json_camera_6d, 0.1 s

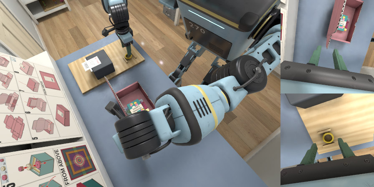R -76 -244 812, 6 47 88, -48 -76 44, 61. L -15 124 476, -5 24 97, 85 -51 16, 35. Camera 687, -6 -47 -88
{"right": {"position": [-0.076, -0.244, 0.812], "rotation": [-0.876, 0.449, -0.176, -0.478, -0.763, 0.435], "gripper": 0.061}, "left": {"position": [-0.015, 0.124, 0.476], "rotation": [-0.531, -0.828, 0.177, 0.846, -0.507, 0.165], "gripper": 0.035}}

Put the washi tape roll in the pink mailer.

{"right": {"position": [-0.071, -0.232, 0.842], "rotation": [-0.879, 0.445, -0.173, -0.474, -0.765, 0.436], "gripper": 0.061}, "left": {"position": [-0.015, 0.123, 0.476], "rotation": [-0.531, -0.828, 0.178, 0.846, -0.507, 0.165], "gripper": 0.035}}
